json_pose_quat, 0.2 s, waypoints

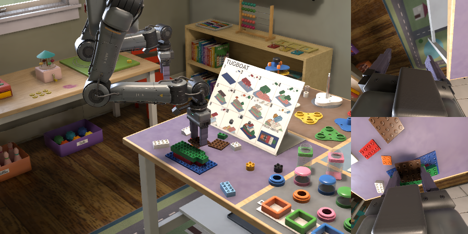R 277 -249 82, 0 0 -100, 33 -94 0, 57. L 233 316 140, 0 0 -100, 0 -100 0, 94. Base. Camera -49 -1819 952, 14 89 -44, 99 -17 -3
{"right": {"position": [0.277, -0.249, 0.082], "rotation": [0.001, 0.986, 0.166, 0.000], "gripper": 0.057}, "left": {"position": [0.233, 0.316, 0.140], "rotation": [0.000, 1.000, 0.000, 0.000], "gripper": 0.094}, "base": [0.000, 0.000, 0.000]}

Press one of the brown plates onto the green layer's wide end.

{"right": {"position": [0.237, -0.237, 0.081], "rotation": [0.001, 0.972, 0.235, 0.000], "gripper": 0.047}, "left": {"position": [0.233, 0.315, 0.140]}, "base": [0.000, 0.000, 0.001]}
